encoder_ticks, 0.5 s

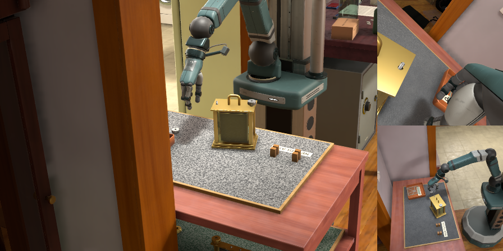R joints -8 17 92 37 1, 639 101 133, -5 0 -100, 99 14 -5, 22, tips 15 21 124, 15 72 125, 6 44 74. Torso joints 479. Base. Camera 2008 1217 897, -69 -58 -43, -62 78 -5
1952,2244,3090,2470,2056,22,15,21,124,15,72,125,6,44,74,479,0,0,2048

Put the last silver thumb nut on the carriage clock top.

2023,2300,3144,2350,2046,22,15,21,124,16,72,125,6,44,74,479,0,0,2048
